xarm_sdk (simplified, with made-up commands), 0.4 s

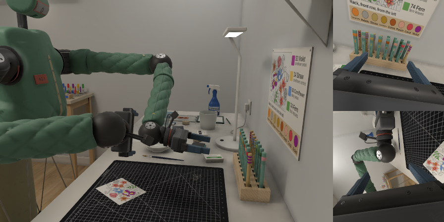R 658 -301 205, -2 94 -34, 1 -34 -94, 110. L 885 -165 134, 99 3 -14, 3 -100 0, 110. Base. Camera 917 -1054 457, -19 96 -22, 98 20 0
right.set_servo_cartesian([657.6, -301.1, 204.5, -109.6, 0.0, 1.1])
right.set_gripper_position(850)
left.set_servo_cartesian([884.8, -164.7, 133.9, 178.9, -81.8, 2.7])
left.set_gripper_position(847)
base.move(0.0, 0.0, 0.0)

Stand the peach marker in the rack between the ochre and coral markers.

right.set_servo_cartesian([658.1, -301.1, 203.9, -109.6, 0.0, 1.2])
left.set_servo_cartesian([880.4, -163.6, 135.5, 178.8, -81.9, 2.9])
base.move(0.0, 0.1, 0.0)
